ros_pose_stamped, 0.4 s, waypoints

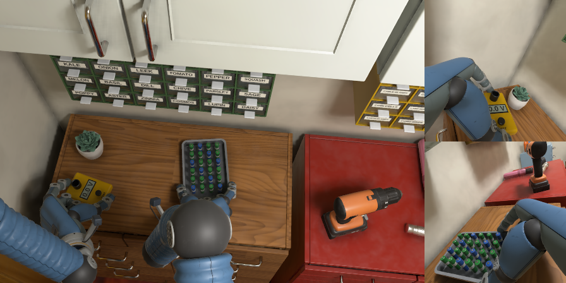R 739 -188 38, 75 13 -65, 16 -99 0, 94, tips 26 -7 199, 26 153 200, 11 72 101, -19 69 90. L 660 159 125, 73 -19 -66, -26 -97 0, 78, tips 27 -4 198, 26 -145 200, 11 -72 101, -19 -69 90. Camera 232 -240 1354, 45 4 -89, 10 -100 1
right_pose: {position: {x: 0.7385, y: -0.1878, z: 0.0377}, orientation: {x: -0.906, y: -0.074, z: -0.416, w: 0.036}}
right_gripper: {position: 0.0938}
right_thumb: {thumb_x: 0.0262, thumb_y: -0.0070, thumb_z: 0.1986}
right_index: {index_x: 0.0264, index_y: 0.1531, index_z: 0.1998}
right_middle: {middle_x: 0.0109, middle_y: 0.0723, middle_z: 0.1014}
right_ring: {ring_x: -0.0193, ring_y: 0.0694, ring_z: 0.0897}
left_pose: {position: {x: 0.6596, y: 0.1594, z: 0.1245}, orientation: {x: 0.903, y: -0.118, z: 0.410, w: 0.052}}
left_gripper: {position: 0.0779}
left_thumb: {thumb_x: 0.0270, thumb_y: -0.0043, thumb_z: 0.1985}
left_index: {index_x: 0.0259, index_y: -0.1445, index_z: 0.2003}
left_middle: {middle_x: 0.0110, middle_y: -0.0717, middle_z: 0.1008}
left_ring: {ring_x: -0.0193, ring_y: -0.0689, ring_z: 0.0903}

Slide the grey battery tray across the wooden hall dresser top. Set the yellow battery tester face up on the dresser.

right_pose: {position: {x: 0.6958, y: -0.1355, z: 0.0371}, orientation: {x: -0.901, y: -0.121, z: -0.413, w: 0.058}}
right_gripper: {position: 0.0783}
right_thumb: {thumb_x: 0.0258, thumb_y: 0.0069, thumb_z: 0.2008}
right_index: {index_x: 0.0277, index_y: 0.1370, index_z: 0.2017}
right_middle: {middle_x: 0.0109, middle_y: 0.0724, middle_z: 0.1014}
right_ring: {ring_x: -0.0188, ring_y: 0.0690, ring_z: 0.0900}
left_pose: {position: {x: 0.6597, y: 0.1596, z: 0.1256}, orientation: {x: 0.903, y: -0.118, z: 0.410, w: 0.052}}
left_gripper: {position: 0.0629}
left_thumb: {thumb_x: 0.0287, thumb_y: -0.0192, thumb_z: 0.1994}
left_index: {index_x: 0.0270, index_y: -0.1309, index_z: 0.2010}
left_middle: {middle_x: 0.0110, middle_y: -0.0717, middle_z: 0.1012}
left_ring: {ring_x: -0.0188, ring_y: -0.0685, ring_z: 0.0906}
